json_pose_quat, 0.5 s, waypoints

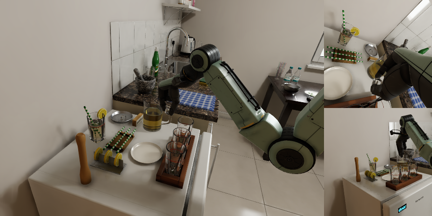R 545 -189 188, -2 -6 -100, 82 -57 2, 9, tips 19 37 148, 21 76 150, 9 54 76, -14 52 68. Camera 407 459 527, 22 -87 -45, -95 -29 9
{"arm": {"position": [0.545, -0.189, 0.188], "rotation": [0.020, 0.886, 0.462, -0.023], "gripper": 0.009, "thumb": [0.019, 0.037, 0.148], "index": [0.021, 0.076, 0.150], "middle": [0.009, 0.054, 0.076], "ring": [-0.014, 0.052, 0.068]}}

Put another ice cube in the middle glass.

{"arm": {"position": [0.473, -0.145, 0.155], "rotation": [0.002, 0.887, 0.462, -0.002], "gripper": 0.000, "thumb": [0.020, 0.052, 0.144], "index": [0.023, 0.062, 0.146], "middle": [0.009, 0.053, 0.076]}}
